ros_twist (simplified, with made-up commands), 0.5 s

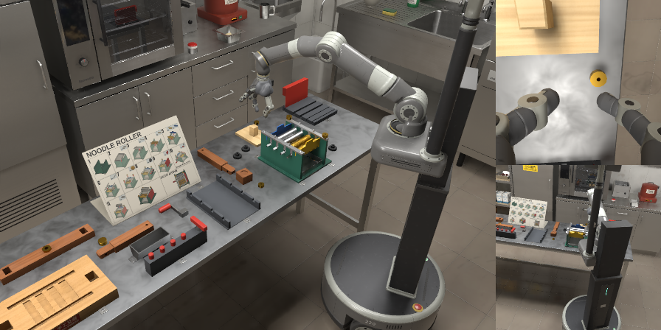R 749 -139 946, 3 -1 -100, 88 -48 3, 41, tips 0 -33 176, 30 125 157, 0 31 178, -30 122 159. Base. Camera 1 1775 2115, 32 -74 -59, -92 -40 1

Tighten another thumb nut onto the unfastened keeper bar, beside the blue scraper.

twist: {linear: {x: 0.058, y: -0.032, z: -0.037}, angular: {x: -0.02, y: 0.00, z: 0.64}}
gripper: {position: 0.041}
thumb: {thumb_x: 0.000, thumb_y: 0.000, thumb_z: 0.000}
index: {index_x: 0.000, index_y: 0.000, index_z: 0.000}
middle: {middle_x: 0.000, middle_y: 0.000, middle_z: 0.000}
ring: {ring_x: 0.000, ring_y: 0.000, ring_z: 0.000}
cmd_vel: {linear: {x: 0.000, y: 0.000}, angular: {z: 0.000}}
